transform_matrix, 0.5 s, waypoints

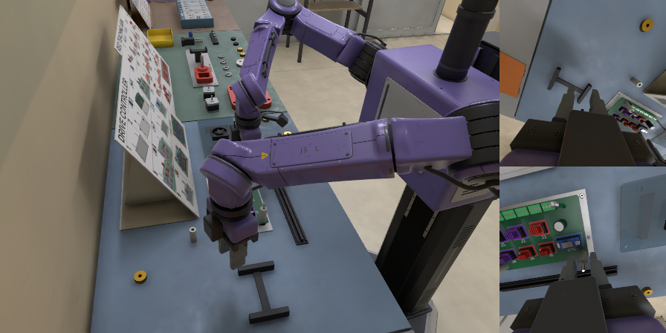R 445 -186 58, 0 0 -100, -10 -99 0, 28. L 589 154 132, 0 -1 -100, 24 -97 1, 31. Base. Camera 707 562 696, -26 -72 -64, -95 32 3
right matrix: 0.995 -0.100 -0.001 0.445 -0.100 -0.995 0.000 -0.186 -0.001 0.000 -1.000 0.058; gripper: 0.028
left matrix: 0.970 0.243 -0.002 0.589 0.243 -0.970 -0.007 0.154 -0.004 0.007 -1.000 0.132; gripper: 0.031
base: 0.000 0.000 0.000

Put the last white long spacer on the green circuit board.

right matrix: 0.969 0.246 -0.003 0.509 0.246 -0.969 0.000 -0.187 -0.003 -0.001 -1.000 0.132; gripper: 0.066
